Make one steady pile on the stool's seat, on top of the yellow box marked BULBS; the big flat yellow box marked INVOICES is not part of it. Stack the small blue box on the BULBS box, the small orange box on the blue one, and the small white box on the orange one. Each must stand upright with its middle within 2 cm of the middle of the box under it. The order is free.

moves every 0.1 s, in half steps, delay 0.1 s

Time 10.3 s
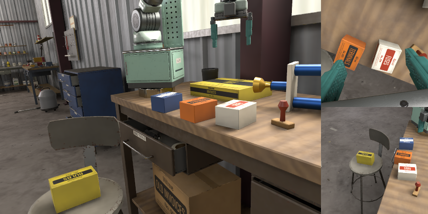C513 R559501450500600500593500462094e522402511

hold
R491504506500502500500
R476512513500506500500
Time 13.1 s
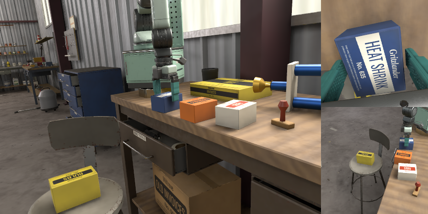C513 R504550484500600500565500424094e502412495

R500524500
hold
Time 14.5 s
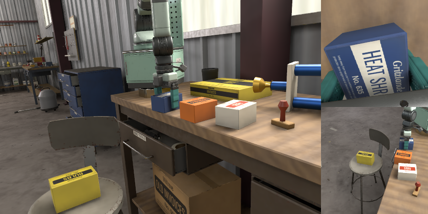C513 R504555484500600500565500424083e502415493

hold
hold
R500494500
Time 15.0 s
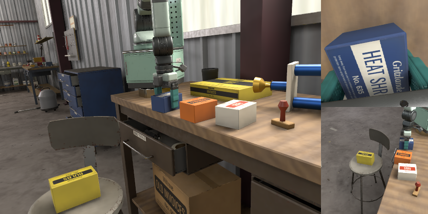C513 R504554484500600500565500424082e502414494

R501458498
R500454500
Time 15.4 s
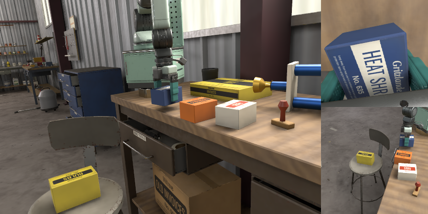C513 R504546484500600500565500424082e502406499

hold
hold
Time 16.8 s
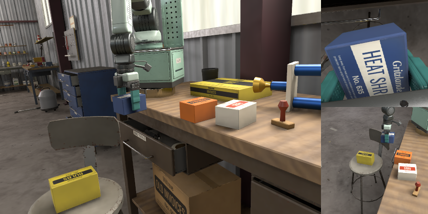C513 R463553468500600500561500420082e469416493

R409544466500504500500
R409548466500504500500
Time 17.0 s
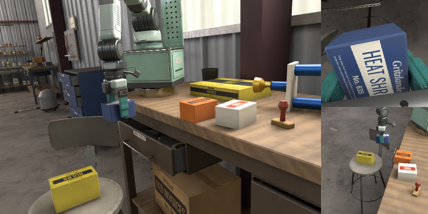C513 R454557465500600501559500420082e462422491

R412550466499504502500
R412556466497504501500
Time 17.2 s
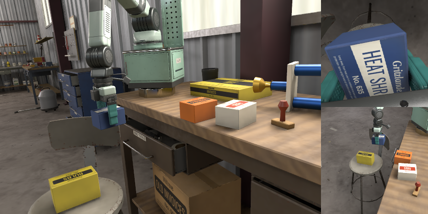C513 R444563461500600501558501419082e455429490

R415558468498504499500
R418562470500504500500
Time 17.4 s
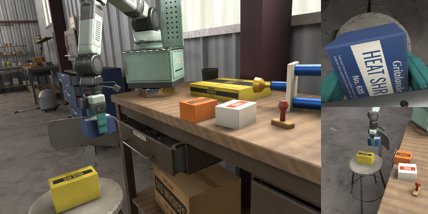C513 R435569458501600500557500418082e448437490

R423566471499504502500
R424572472499504502500e454598507
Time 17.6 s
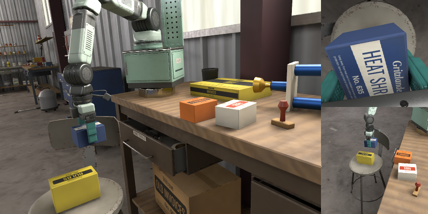C513 R426577455500600500556500417082e444447490

R433574473499504502500
R446572480
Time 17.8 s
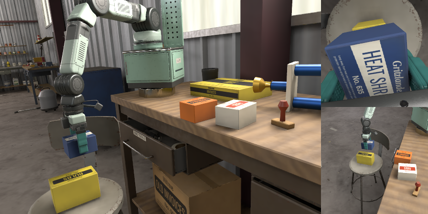C513 R419584452500600500555500416082e439457491

R460568484500502500500
R475552487
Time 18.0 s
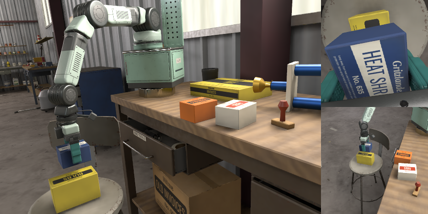C513 R414592450500600501554501416082e438468492

R486540493497502501500
R493526495497502501500
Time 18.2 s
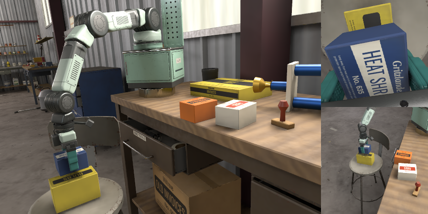C513 R413597449500600500554500416082e437474493

R498516499
hold
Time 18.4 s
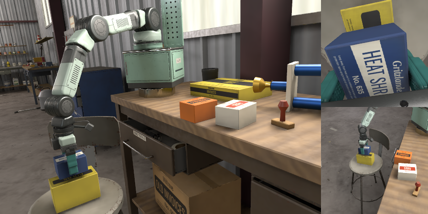C513 R412599449500600500553500415082e437476494

hold
R500498500
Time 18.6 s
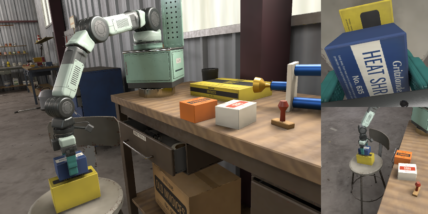C513 R412599449500600500553500415082e437476494

hold
R500500500
R500502500
R499506502
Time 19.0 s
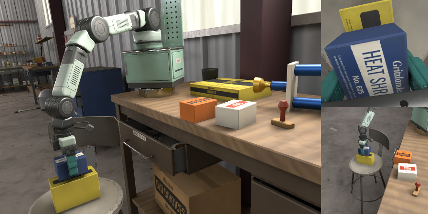C513 R412599449500600500553500415082e437476494

R499508502
R499508502
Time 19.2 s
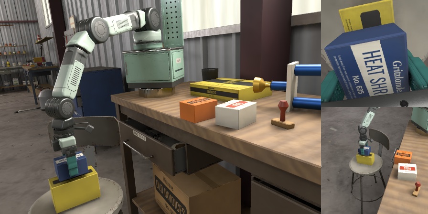C513 R412600450500600500553500415082e437477494

R500508500
R500508500
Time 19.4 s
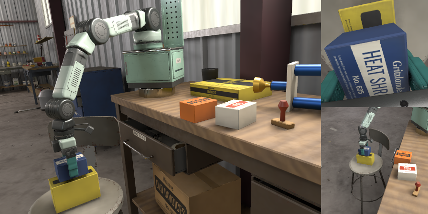C513 R412601450500600500553500415082e437479494

R500508500
R500508500
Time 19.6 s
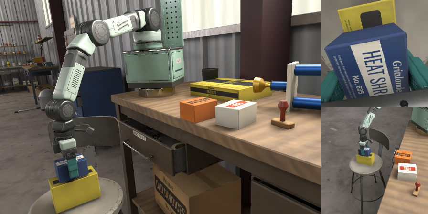C513 R412602450500600500553500415082e438480494

R500508500
R500498500
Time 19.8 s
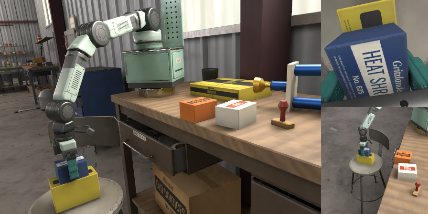C513 R412603450500600500553500415082e438481494

hold
hold
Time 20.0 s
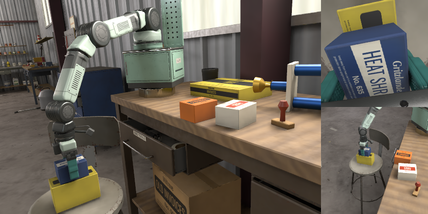C513 R412602450500600500553500415082e438480494

R500500500
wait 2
R500498500500500500512
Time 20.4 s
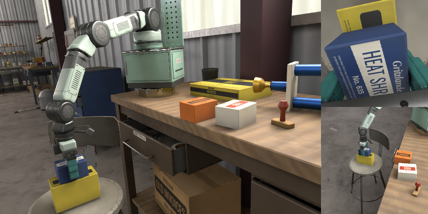C513 R412603450500600500553500415082e438480494

R500500500
hold
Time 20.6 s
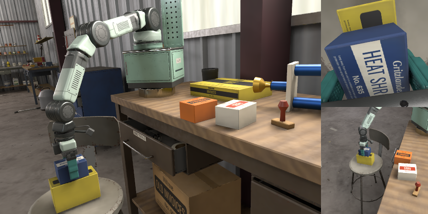C513 R412602450500600500553500415094e438480494

hold
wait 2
R500480500
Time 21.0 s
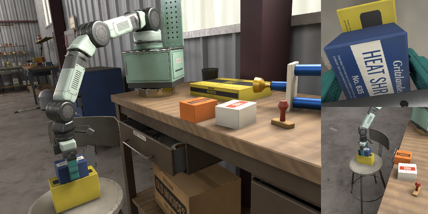C513 R412603450500600500553500415094e438480494

R500458500
R501434498
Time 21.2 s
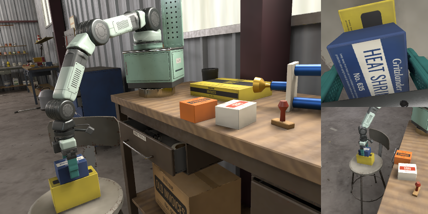C513 R412598450500600500553500415094e437475494

R510420500
R533410498
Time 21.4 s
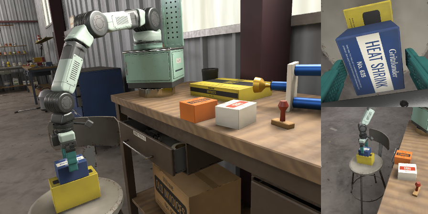C513 R413590450500600499553500415094e437466493

R559412499
R577418497
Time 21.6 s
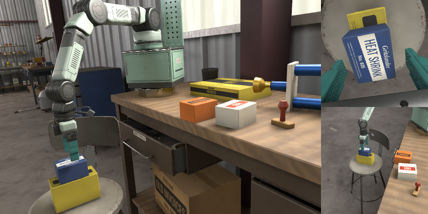C513 R419581449500600499553500415094e440455491

R587424497
R589434498
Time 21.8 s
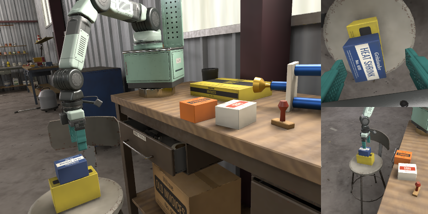C513 R428572449500600499553500415094e446445490

R592436498
R597438497
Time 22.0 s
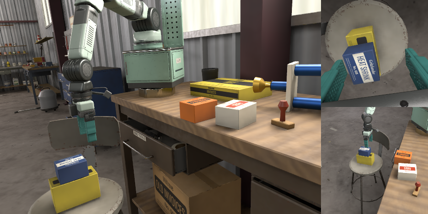C513 R438565449500600499553500415094e453437489

R597442497
R600446496501502498500
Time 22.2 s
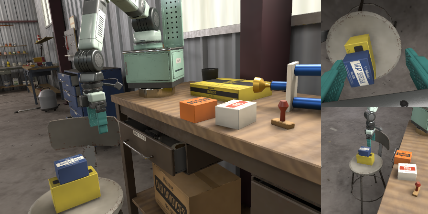C513 R448559449500600499553500415094e460430488

R600448496
R602450497
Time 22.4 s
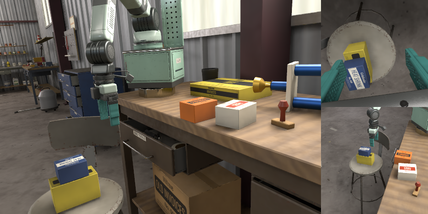C513 R459553448500600500552500415094e468424489

R604452497
R604456497
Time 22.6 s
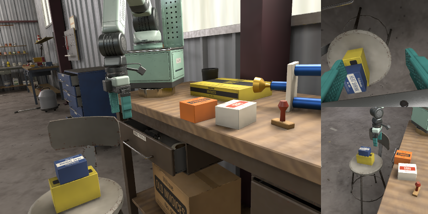C513 R470548448500600500552500415094e476419490

R604460497
R609460497
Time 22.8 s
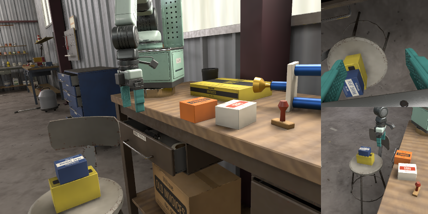C513 R481544447500600500552500415094e484416491

R607464496
R607468496
